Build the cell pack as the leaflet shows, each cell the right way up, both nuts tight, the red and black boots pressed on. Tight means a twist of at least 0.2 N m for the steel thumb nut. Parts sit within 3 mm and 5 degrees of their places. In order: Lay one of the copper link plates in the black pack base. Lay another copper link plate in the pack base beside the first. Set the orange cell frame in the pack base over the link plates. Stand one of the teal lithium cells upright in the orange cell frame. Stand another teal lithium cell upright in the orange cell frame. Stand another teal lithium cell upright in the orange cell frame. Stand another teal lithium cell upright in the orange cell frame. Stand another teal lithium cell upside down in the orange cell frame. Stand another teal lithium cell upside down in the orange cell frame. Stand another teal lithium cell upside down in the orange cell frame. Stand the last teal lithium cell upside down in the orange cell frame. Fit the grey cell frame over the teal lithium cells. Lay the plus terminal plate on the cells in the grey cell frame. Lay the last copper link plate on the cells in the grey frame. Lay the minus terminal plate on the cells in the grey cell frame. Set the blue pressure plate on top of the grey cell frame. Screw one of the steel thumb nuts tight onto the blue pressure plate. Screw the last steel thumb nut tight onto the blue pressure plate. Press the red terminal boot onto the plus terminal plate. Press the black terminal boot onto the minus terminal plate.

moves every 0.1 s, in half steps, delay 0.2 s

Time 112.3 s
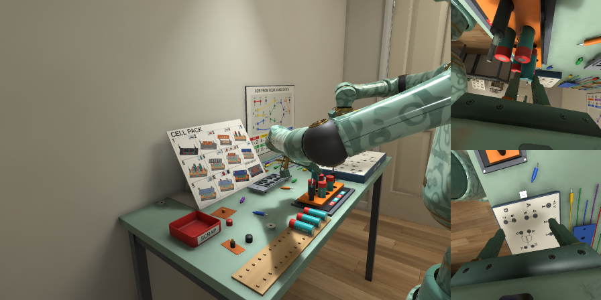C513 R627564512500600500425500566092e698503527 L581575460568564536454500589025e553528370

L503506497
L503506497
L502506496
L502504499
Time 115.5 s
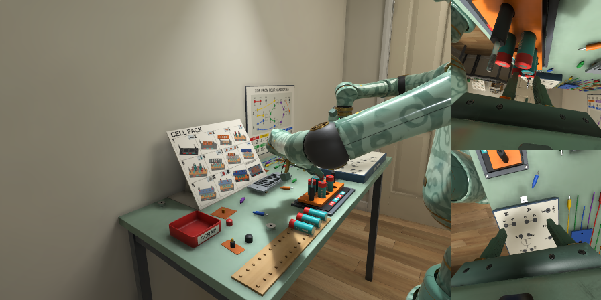C513 R624563508495600498422497563083e697504527 L581576460568565535454500589030e553529369

R443482438492480528494 L478470458508518525503
R443482438493478529500 L476470452508522528500
R443482438496478529494 L473474449506524529500
R444482440496478529500 L473486449506526529500
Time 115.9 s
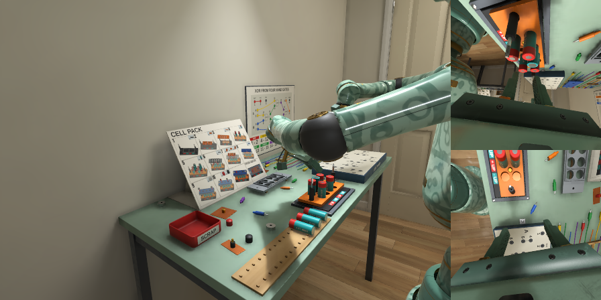C513 R612560497477597492416485552071e693506526 L577570453561572532463490592033e549523364

R443480438496478529494e471514496 L474498451506526529500
R443480438496480529500e471516496 L474510451505526527500
R444480440496480529494e468518493 L472516451503526529500
R446482438497480531500e467522491 L470520449502528527500
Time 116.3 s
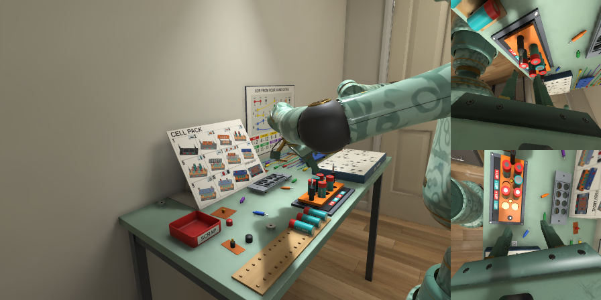C513 R600556484459590484413468538059e686510526 L572567443550582526483479596033e546518356

R448482442499480530495 L473520449502528527503
R451482445499482527500 L473520449501530526500
R457484455499486524500 L472518451498530525500
R469488466500490518500 L472518451498530525500
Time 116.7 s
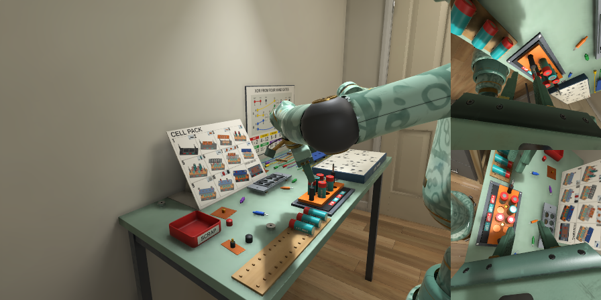C513 R588552471444579475418450526048e679514524 L565571432537591520508476597033e546517349

R482492479499494511500 L473518449498530525500
R494496490 L472518448496530524500
R500498497500498503497 L473516449495530522500
L473516449492530522500
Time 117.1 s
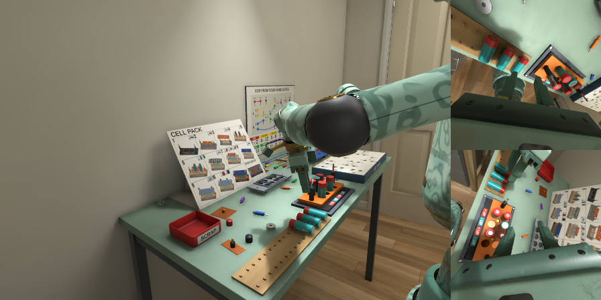C513 R581550464436571470423439520048e674518522 L559575422523597512533480592036e546516343

R500500500500500500500 L473516452492530522503
L476516455493528519500
L478516461493524516500
L485522473495516512500
